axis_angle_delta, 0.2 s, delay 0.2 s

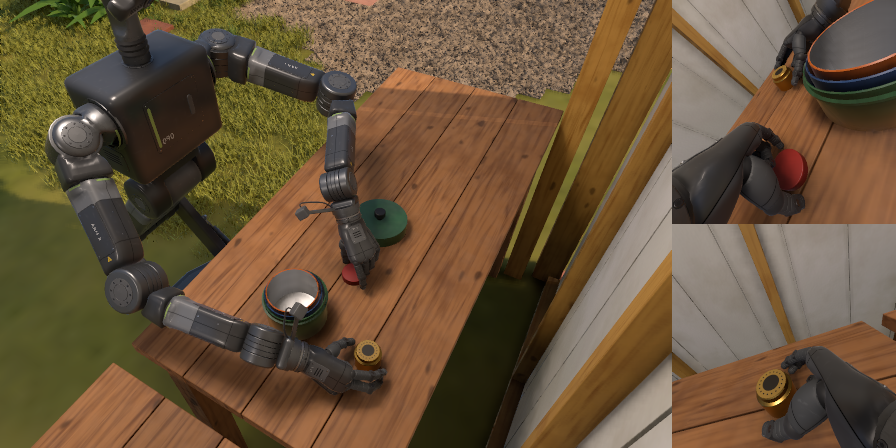R 709 -181 874, 28 78 -56, 94 -34 0, 80, tips 15 -1 124, 24 94 126, 6 94 125, -10 40 66, -22 39 60. L 571 5 866, 0 0 -100, -86 50 0, 49, tips 15 -3 124, 15 -90 125, 6 -43 74, -10 -40 66, -21 -39 60. Base. Camera 932 -595 1792, -38 56 -73, 84 54 -3

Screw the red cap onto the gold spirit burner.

right position: 0.0 0.0 0.0; gripper: 6.5; thumb: 0.0 1.0 0.0; index: 0.0 -0.7 0.0; middle: 0.0 -0.9 0.0; ring: 0.0 0.0 0.0; little: 0.0 0.0 0.0
left position: 0.0 0.0 0.0; gripper: 2.6; thumb: 0.1 -2.2 -0.1; index: 0.1 2.3 -0.1; middle: 0.0 0.0 -0.3; ring: 0.0 0.0 -0.2; little: 0.0 0.0 -0.2
base: 0.0 0.0 0.0
